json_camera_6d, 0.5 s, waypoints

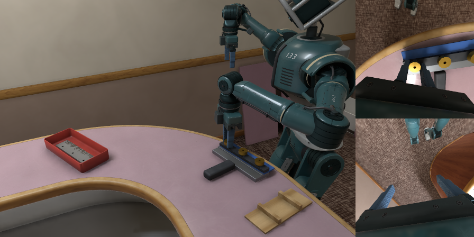R 234 -259 1400, 5 89 45, 5 45 -89, 110. L 169 77 1039, 4 89 46, 18 44 -88, 28. Base. Camera 590, -5 -89 -45
{"right": {"position": [0.234, -0.259, 1.400], "rotation": [0.998, -0.064, 0.020, 0.047, 0.449, -0.892], "gripper": 0.110}, "left": {"position": [0.169, 0.077, 1.039], "rotation": [0.983, -0.119, 0.139, 0.178, 0.442, -0.879], "gripper": 0.028}, "base": [0.000, 0.000, 0.000]}

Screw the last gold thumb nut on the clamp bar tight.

{"right": {"position": [0.234, -0.259, 1.399], "rotation": [0.998, -0.064, 0.021, 0.047, 0.449, -0.892], "gripper": 0.110}, "left": {"position": [0.169, 0.076, 1.039], "rotation": [0.907, 0.163, -0.389, -0.420, 0.432, -0.798], "gripper": 0.040}, "base": [0.000, 0.000, 0.000]}
